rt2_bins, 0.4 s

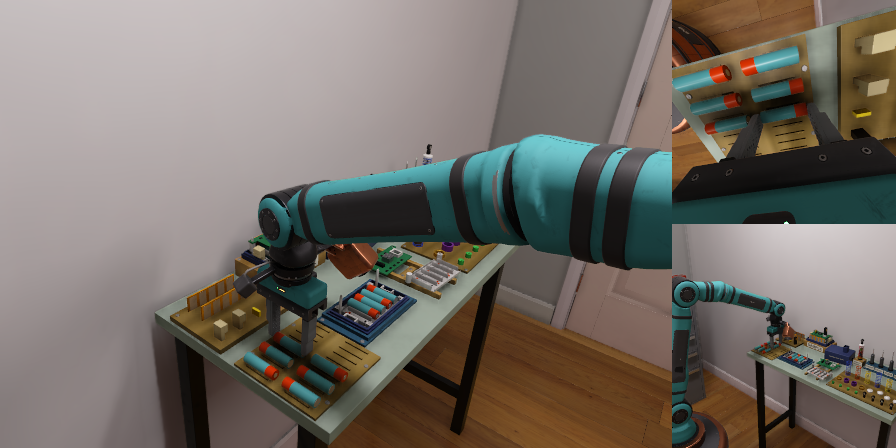R 702 -8 811, 0 0 -100, 99 15 0, 63. Camera 201 407 1348, 63 -64 -45, -69 -72 6

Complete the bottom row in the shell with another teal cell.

0 126 107 160 128 128 128 116
